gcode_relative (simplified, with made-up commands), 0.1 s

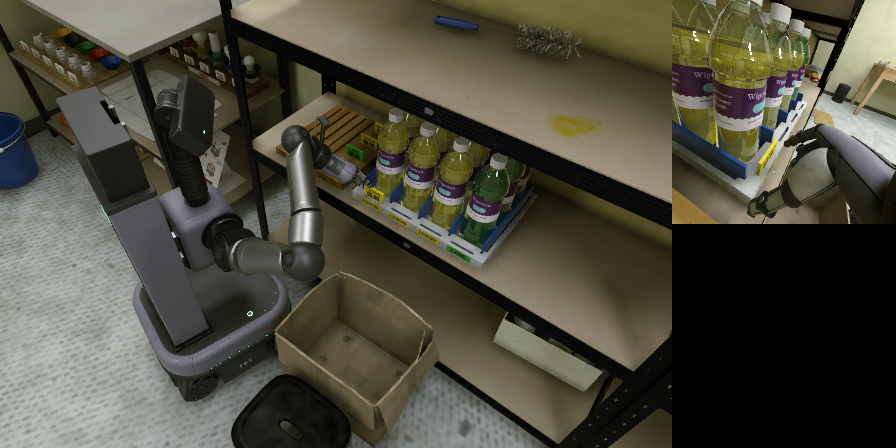R 404 -223 690, 53 14 -83, 27 -96 1, 52, tips 12 -5 104, 13 83 105, 5 36 62, -8 34 55. Base. Camera -167 -947 1521, 39 55 -74, 82 -58 0

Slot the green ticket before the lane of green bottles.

G91 G1 X3.6 Y19.9 Z-0.4 A0.1 B-0.4 C-0.1 S50.9
M100 (thumb) 0.0 1.1 0.0
M100 (index) -0.1 -0.9 0.0
